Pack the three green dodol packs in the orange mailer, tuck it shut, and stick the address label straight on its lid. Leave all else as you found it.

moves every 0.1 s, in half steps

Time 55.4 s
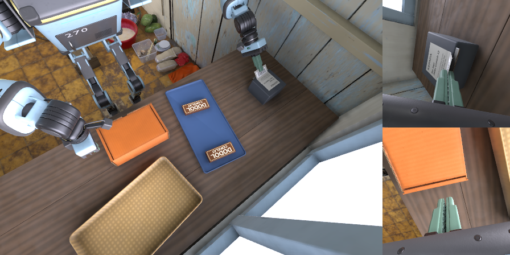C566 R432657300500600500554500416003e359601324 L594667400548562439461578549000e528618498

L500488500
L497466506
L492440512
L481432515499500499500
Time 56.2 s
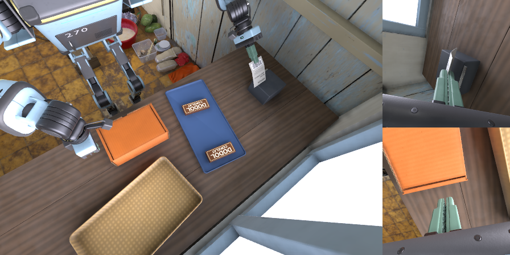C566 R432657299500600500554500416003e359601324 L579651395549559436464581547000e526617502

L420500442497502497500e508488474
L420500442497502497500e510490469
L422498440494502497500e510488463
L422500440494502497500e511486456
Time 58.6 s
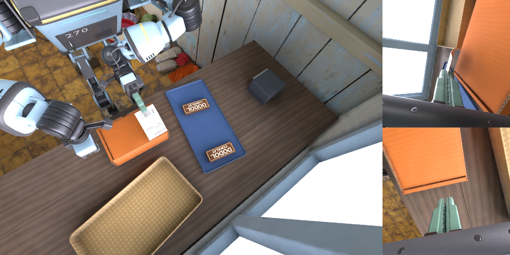C566 R432657299500600500554500416003e359601324 L468653332551537423479593531000e506612414

L408504466494502497500e427512437
L414504469494502497500e426514444
L446504482
hold
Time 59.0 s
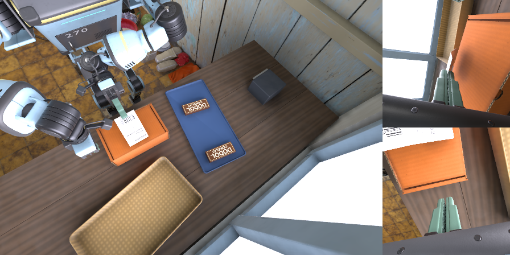C566 R432657299500600500554500416003e359601324 L454654326551534421481594529000e492614402

hold
hold
hold
hold
hold
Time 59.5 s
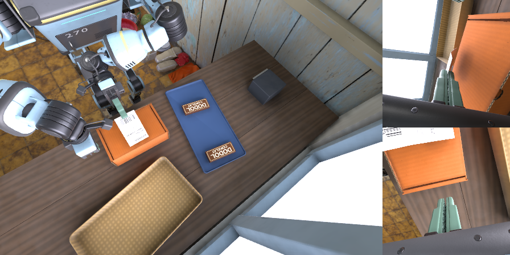C566 R432657299500600500554500416003e359601324 L454654326551534421481594529000e492615402

hold
hold
R529504513 L500516497
R557506527 L498532496
R572508535 L499536499
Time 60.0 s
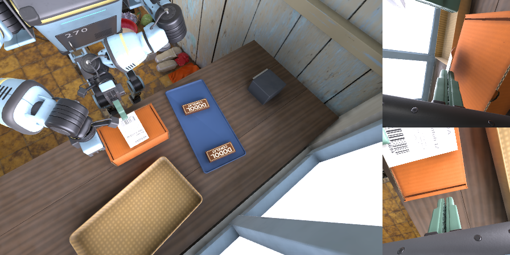C566 R438658302500600500554500416003e365601325 L454657326551534421481594529000e492617402

R570508533 L496528504
R569510532 L492524509
R567512533 L493524510
R565518536 L495524509
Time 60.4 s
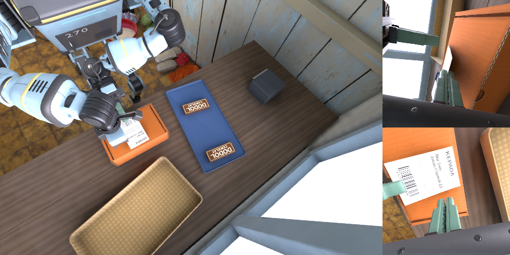C566 R453660309500600500554500416003e379604330 L453663327551534421481594529000e491621401

R559520536 L495522509
R536512523 L496514504e499500499
L499504501
hold
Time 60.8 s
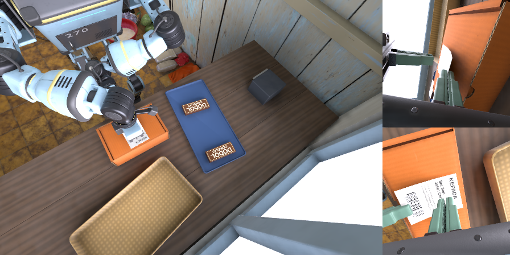C566 R461663314500600500554500416003e387606334 L452666328551534421481594528000e490621401

hold
hold
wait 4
L497500506500502500500
L495500511500504500500
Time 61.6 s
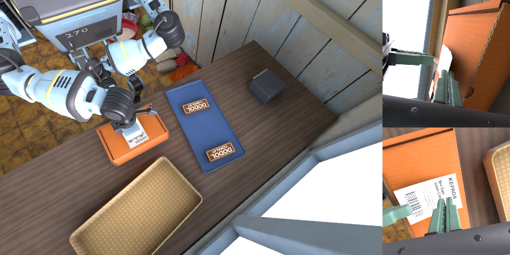C566 R461663314500600500554500416003e387606334 L452666329551534421481594529000e490622401

L497500509500504500500
hold
hold
hold
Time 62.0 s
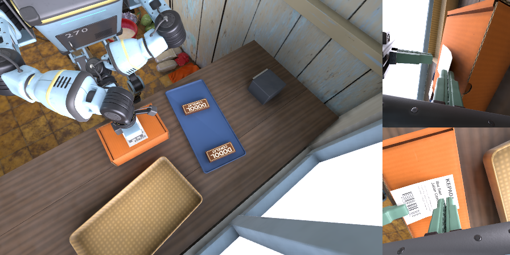C566 R461663314500600500554500416003e387606334 L451666330549534420482594529000e491621402

R500518500 L500500500
R501536499
R500538497
R500528497
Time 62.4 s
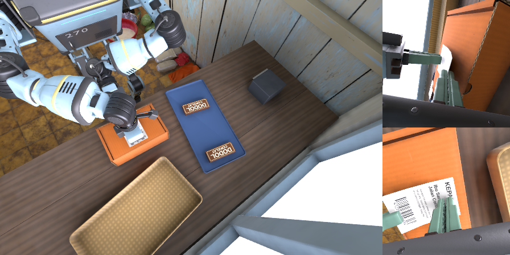C566 R461668314500600500554500416003e387609334 L451666330549534420482594529000e491621402

R500520500
R500512500 L500500500500500500514
R500512500
hold
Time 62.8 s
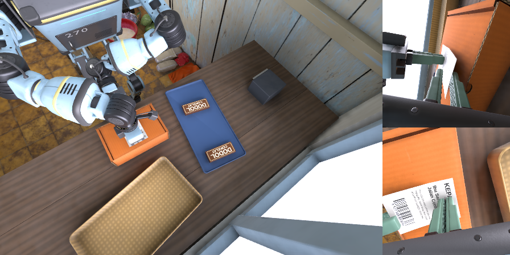C566 R461670314500600500554499416003e387610334 L451666330549534420482594529014e491621402

hold
L497500503
L491494516
R500510500 L484488529
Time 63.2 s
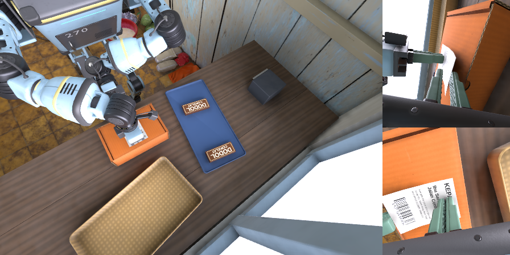C566 R461670314500600500554499416003e387610334 L450665332549534420482594529014e491621401

R500500500 L485486533
R497488506e496482502 L493486534503500500500
R483488530e477474489 L509488534506500503500
R468496552 L524490530509500505500
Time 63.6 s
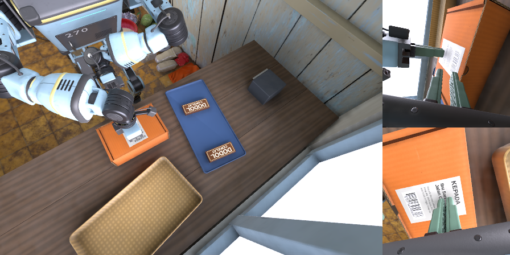C566 R459668318500600500554500416003e385607333 L450662340549537421480593532014e493620403

R473514540 L531492529510500507500
R486522517 L532494527510500507500
R497518506 L533494526509498505500e535486527
L532492525509498505500e532484527
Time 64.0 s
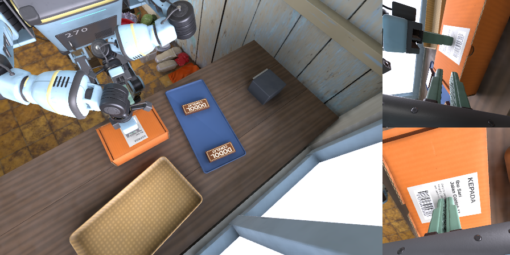C566 R456670322501600499554499416003e380606330 L457660346547545424476589538014e501617409

L519496515
R500510503
R500500503 L500502500
R496488507
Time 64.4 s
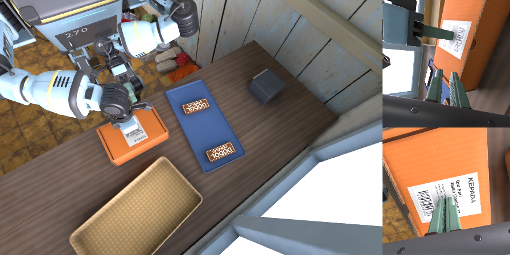C566 R456670322500600499554499416003e380606330 L458660347547547425475588539014e504616411

R483488530
R467498549
R474512539
R489520517
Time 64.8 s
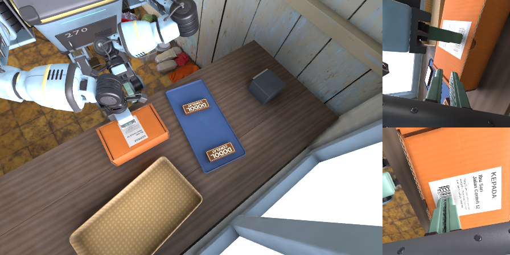C566 R451670330500600499554499416003e375604328 L458660347547547425475588539014e504616411

R499518504
hold
hold
R499482501 L513488507506500503526
R494452500501500501537 L524476515510502507500
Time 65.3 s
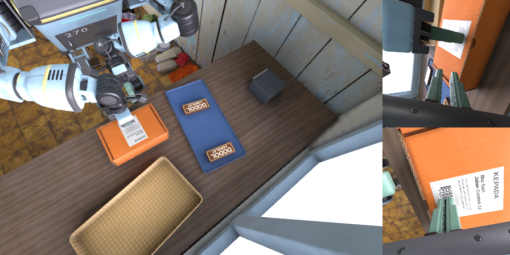C566 R451669330500600500554500416003e375604328 L459659348546548426474588541018e505616412

R480432492 L529470522512500508500
R461434486e460462496 L528472523512500508500
R444440480e442464492 L526472519513500507500
R439444478e437472491 L526472519513500507500
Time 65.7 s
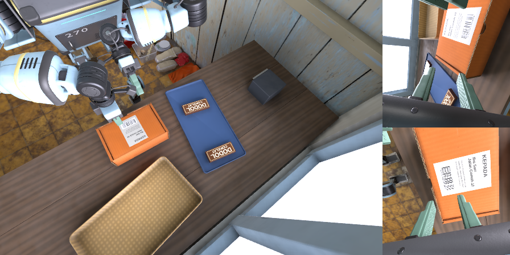C566 R443655328500600500554500416040e366596327 L465653352543557430469582549040e512611420

R436446478e436476492 L527470520512500508500
R441450481e443478496 L526474519510500507500
R464470488 L516484512507500504500
R487492496501500501500
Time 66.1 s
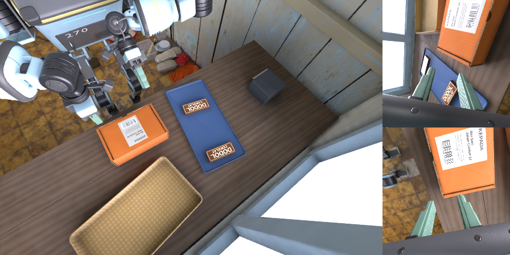C566 R431646324500600500554500416040e354592326 L470648356540564435466577554040e516608427

hold
hold
hold
hold
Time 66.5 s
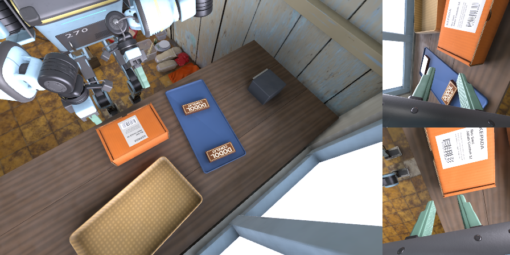C566 R431646324500600500554500416040e354592326 L470648356540564435466577555040e516608427

hold
hold
hold
hold
